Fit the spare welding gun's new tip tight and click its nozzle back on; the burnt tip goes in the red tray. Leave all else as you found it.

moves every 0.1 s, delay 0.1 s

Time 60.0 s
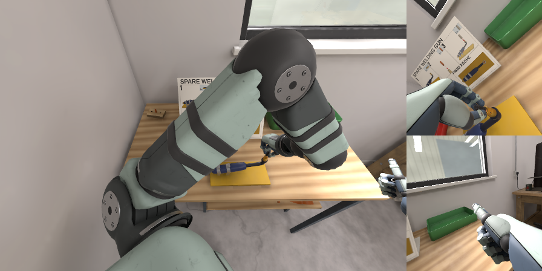C549 R617603304454551573582493557000t555580567i519534550m505531548r490529545e609556189 L558618335499600500518500402004t512470604i520453606m505453606r492464547e518520298 E552549

L499499500500555500500t500505500i499497499m500495500
L499499501500554500500t500506500i500492499m500492499r500501504
L498499501501552500500t500504500i500491499r500502505e452502547
L497499501501551500500i500495500r500502505
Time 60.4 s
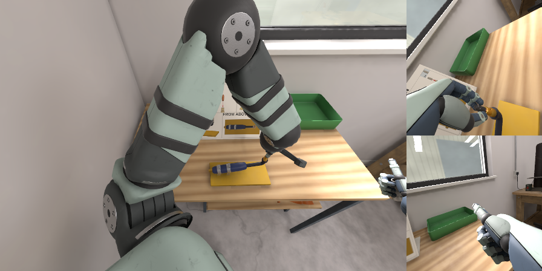C549 R617603304454551573582493557000t555580567i519534550m505531548r490529545e609556189 L559618335499600500442499419013t512474604i520450605m505448606r492465548e502514308 E552549

L497500501500552500500m500499500r500501504
L498500501501554500500r500500503
L499500501501554500500i500501500
L500500500501555500500
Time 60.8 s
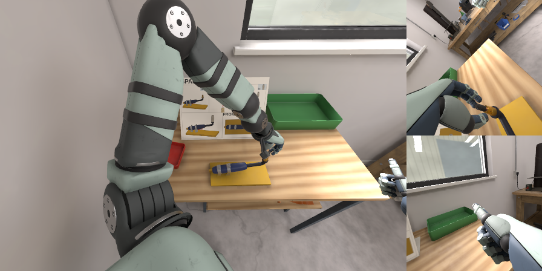C549 R617603304454551573582493557000t555580567i519534550m505531548r490529545e610556189 L559618334499600500402499481019t512476604i520445605m505445605r492466554e484520325 E552549

L500499499501555500500r500500501
L499499499501554500500
L499500499501554501500
L499500498501554501500
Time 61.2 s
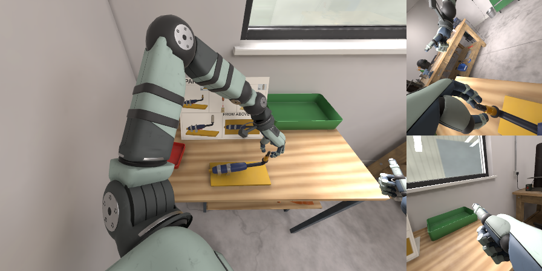C549 R617603304454551573582493557000t555580567i519534550m505531548r490529545e609556189 L559618335500600500418500557019t512476604i520445605m505445605r492466555e486527332 E552549

L499500498500554501500
L498500498500554501500
L498500498500554501500
L498499498501553501500
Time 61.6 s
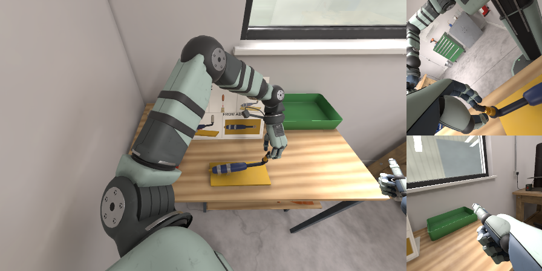C549 R617603304454551573582493557000t555580567i519534550m505531548r490529545e609556189 L559618335500600500483500599019t512476604i520445605m505445605r492466556e502535331 E552549

L498499497501553501500
L499499497501554501500
L499499498500554501500
L499499499500551500500e530507471
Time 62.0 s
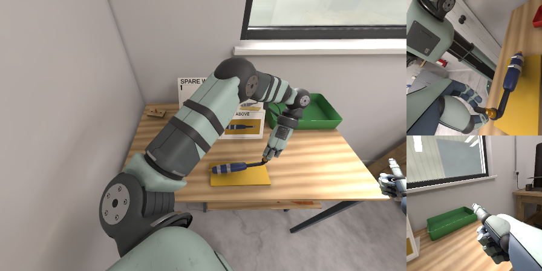C549 R617603304454551573582493557000t555580567i519534550m505531548r490529545e609556189 L559618334500600500566500575019t512476604i520445605m505445605r492466556e521543321 E552549

L498499499500533500500
L498499499501513500500
hold
hold
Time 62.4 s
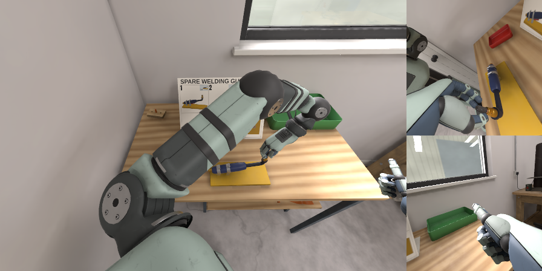C549 R617603304454551573582493557000t555580567i519534550m505531548r490529545e609556189 L559618335500600500590500543019t512476604i520445605m505445605r492466556e525543315 E552549

hold
hold
L498500499500499500500t500498500i500502500m500503500
L498500499500498500500t500496500i500503500m500505500
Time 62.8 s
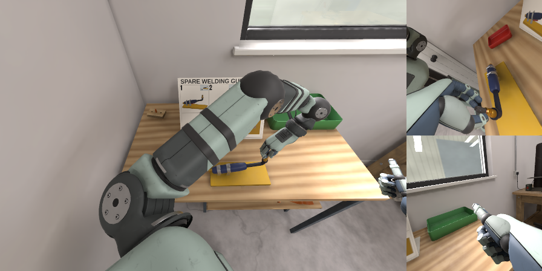C549 R617603304454551573582493557000t555580567i519534550m505531548r490529545e609556189 L559618335500600500590500544018t512476604i520445605m505445605r492466556e525543315 E552549

L498500499500497500500i500504500m500505500
L498499500500497500500t500497500i500504500m500505500
L498499500500497500500t500497500i500504500m500505500
L498499499500495500500t500497500i500504500m500505500
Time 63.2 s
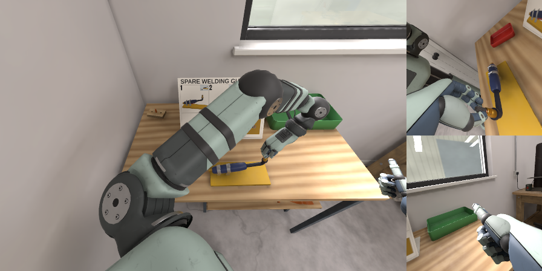C549 R617603304454551573582493557000t555580567i519534550m505531548r490529545e609556189 L559618335500600500588500547009t512473604i520450605m505451605r492466556e525543316 E552549

L498500499500491500500t501500500i500504500m500505500
L498500500500485499500t500501500i500504500m500505500
L498500500499471499500i500504500m500501499
L498499501499456499500i500504500m500500499
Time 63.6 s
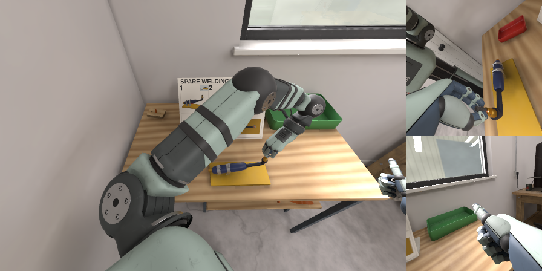C549 R617603304454551573582493557000t555580567i519534550m505531548r490529545e609556189 L559618334500600500578500562005t512473604i520454605m505456606r492466556e523542319 E552549

L498499501499449499500t501495499i499501499m500503498
L498499501500448499500t501491498i499502499m499506498r500500498
L498499501500447500500t501490497i499502498m499507497
L498499501499447500500t501491497i499503498m499508496r500500497
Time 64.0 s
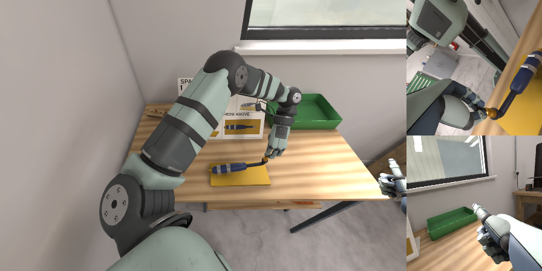C549 R617603304454551573582493557000t555580567i519534550m505531548r490529545e609556189 L559618334500600500506500600002t513470604i520456605m505454606r492466554e506537330 E552549

L498499501499448499500t501491497i499504498m500509496
L498499501500447499500r500500498
L498499501500447499500r500500498e462484503
L497499501500447499500m499509496r500500498
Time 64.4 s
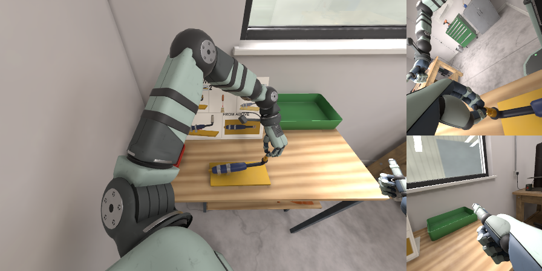C549 R617603304454551573582493557000t555580567i519534550m505531548r490529545e609556189 L559618334500600500443500582002t513469604i520456604m506454606r492466552e494531332 E552549

L497499501500448500500
L497499501500447500500t500492498r500500498
L498499501500447500500
L498499501500448500500
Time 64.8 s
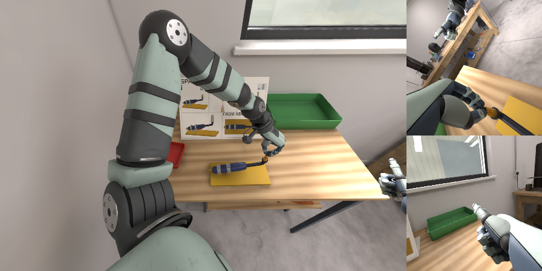C549 R617602304454551573582493557000t555580567i519534550m505531548r490529545e609556189 L559618334500600500402500519002t513469604i520455605m506454607r492466550e482524331 E552549

L498498500500449499500m499510494r500499498
L498498500500449499500
L498499500500450500500
L498498499500450500500
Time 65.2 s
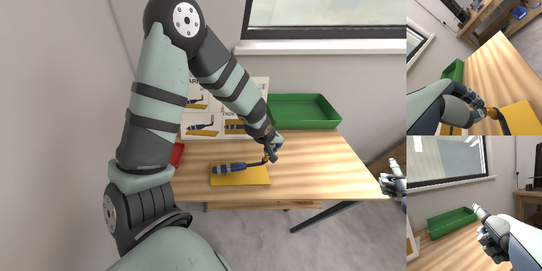C549 R617603304454551573582493557000t555580567i519534550m505531548r490529545e609556189 L559618334500600499415500447002t514469604i520455605m506454606r492465548e489517320 E552549

L498498499500449500500t499492497m498509496r500499499
L498499499500448499500
L498499499500447499500t498494498i499503499
L498499499499447500500t498496498m500506497
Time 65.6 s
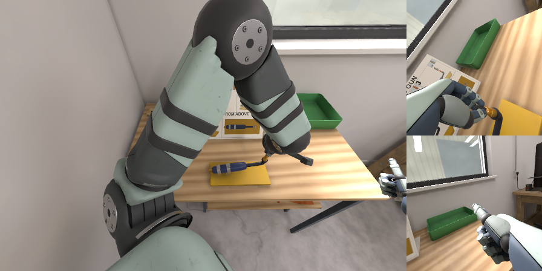C549 R617603304454551573582493557000t555580567i519534550m505531548r490529545e609556189 L558618335500600500474500403001t513469604i520455605m504456606r492464547e508515303 E552549

L498499500499447500500
L498499500500449500500t499494498i499504498
L498499498500465499500t499492497m500505497
L498499498500485499500
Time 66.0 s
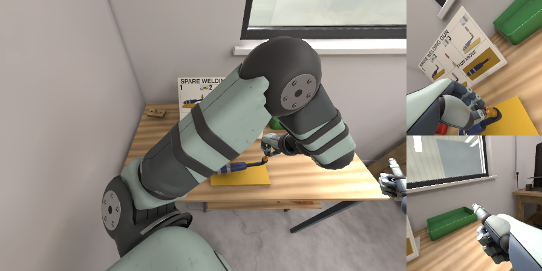C549 R617603304454551573582493557000t555580567i519534550m505531548r490529545e609555189 L558618335500600500550500413001t513469604i520455605m505457605r492464547e523525296 E552549

Li498505498m500507496r500499500
Lm500507497
Lt499494498m500506497
L498499499500504500500t499497499i500502499m500502499
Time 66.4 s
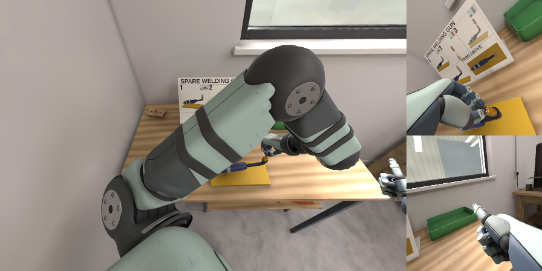C549 R617602304454551573582493557000t555580567i519534550m505531548r490529545e609555189 L559618334500600500553500415001t513469604i520454605m505457605r492463546e524526296 E552549

L498499500500509500500t499500500i501500500m500499500r500501500
L499498500500524500500t499500500
L499499500500542500500t499501500i499500500m500498500e478481509
L499499500500551500500t500501500i499499500
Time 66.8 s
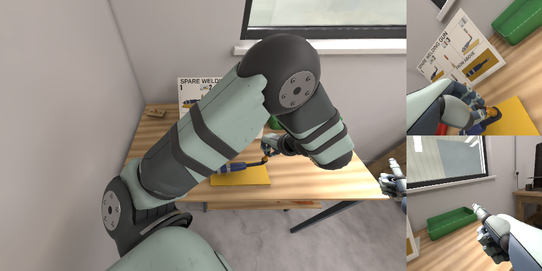C549 R617603304454551573582493557000t555580567i519534550m505531548r490529545e609556189 L558618335500600500530500405003t513470604i522453605m505456605r492464547e521523296 E552549

L499499501500554500500t500503500i499498499m500497500
L499499501501554500500t500506500i500494499m500491500r500501502
L499499500501553500500i499493499m500487500r500501504
L499499501501552500500i499495500m499488499r500500505
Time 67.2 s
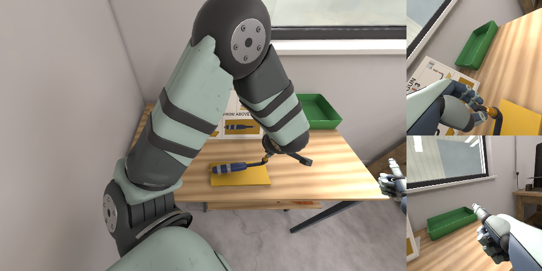C549 R617603305454551573582493557000t555580567i519534550m505531548r490529545e609556189 L559618334499600500453500412012t513474604i521448605m505450605r492465548e508515304 E552549

L498499502501551500500t500501501m500496500r500501505e451509549
L497500501501552500500i500500501m500501501r500501505
L498500501501554500500
L499499501501555501500m500502500
